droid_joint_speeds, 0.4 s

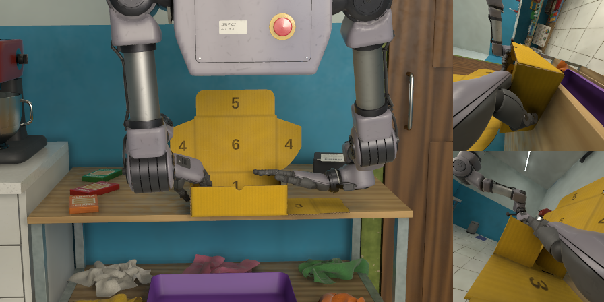R joints 15 10 66 89 -91 -88, 430 -110 833, -10 68 -72, 17 73 66, 29, tips 56 104 74, 30 143 97, 5 154 102, -20 145 97, -45 123 83. L joints -5 -4 107 43 -74 -108, 454 120 851, 59 -12 -80, 6 99 -10, 20, tips 15 -29 125, 22 -64 125, 5 -65 125, -12 -65 122, -32 -66 110. Torso joints 537. Base. Camera -1346 89 1309, 98 -3 -18, -3 -100 -1

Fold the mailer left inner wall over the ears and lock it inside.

[-0.01, 0.00, 0.02, -0.02, 0.01, 0.06, 0.69, 0.002, -0.002, 0.000, 0.000, 0.000, 0.000, 0.000, 0.000, 0.000, 0.000, 0.000, 0.000, -0.001, 0.000, 0.004, 0.00, 0.00, 0.00, 0.00, 0.00, 0.00, 0.79, 0.000, 0.000, 0.000, 0.000, 0.000, 0.000, 0.000, 0.000, 0.000, 0.000, 0.000, 0.000, 0.000, 0.000, 0.000, 0.000, 0.000, 0.000, 0.000]
